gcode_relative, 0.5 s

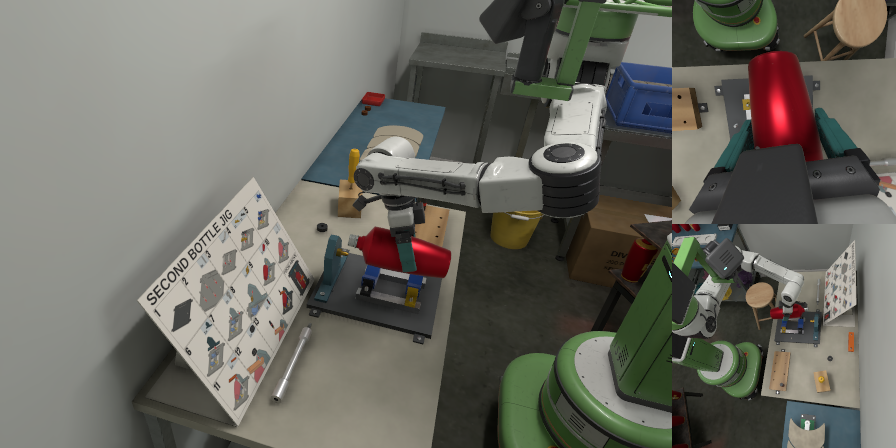R 589 246 153, -30 7 -95, -12 99 11, 85. Base. Camera 530 1092 797, 22 -79 -57, -96 -29 4

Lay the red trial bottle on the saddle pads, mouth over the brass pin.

G91 G1 X-0.7 Y-23.3 Z-30.4 A-6.4 B7.6 C-6.6 S74.6
